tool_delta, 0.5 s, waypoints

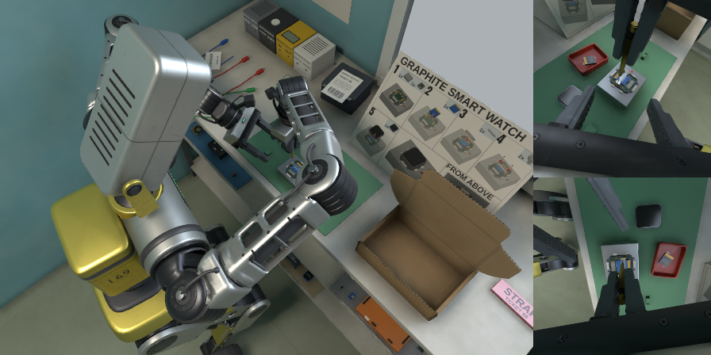R 22 888 611, 0 100 0, 65 0 76, 8. L -37 913 627, 73 61 -29, -37 0 -93, 70. Base. Camera 1017, -4 86 50, 100 5 0

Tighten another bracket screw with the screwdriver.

R497498500500500377492 L500500500 B500500500
